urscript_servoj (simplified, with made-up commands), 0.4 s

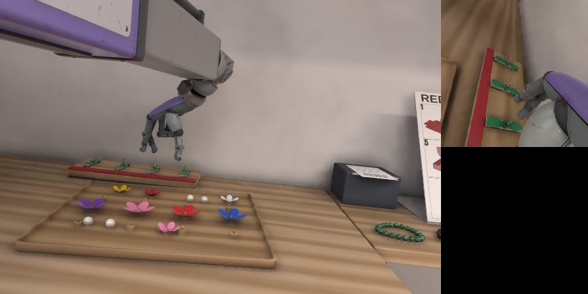R joints 3 88 282 37 -82 -82, 824 67 77, -1 0 -100, 26 97 0, 69, tips 15 1 124, 19 95 121, 4 74 120, -8 31 78, -18 32 71. Torso joints 627. Base. Camera 77 -215 225, 97 18 -16, 20 -98 9
servoj([0.0606, 1.5329, 0.282, 0.6418, -1.4235, -1.4262])
rq_move(67)
set_thumb([0.015, 0.001, 0.124])
set_index([0.019, 0.095, 0.121])
set_middle([0.004, 0.074, 0.120])
set_ring([-0.008, 0.031, 0.078])
set_little([-0.018, 0.032, 0.071])
set_torso([0.627])
set_base([0.000, 0.000, 0.0000])

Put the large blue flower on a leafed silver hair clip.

rq_move(0)
set_thumb([0.015, -0.010, 0.122])
set_index([0.023, 0.103, 0.119])
set_middle([0.007, 0.106, 0.122])
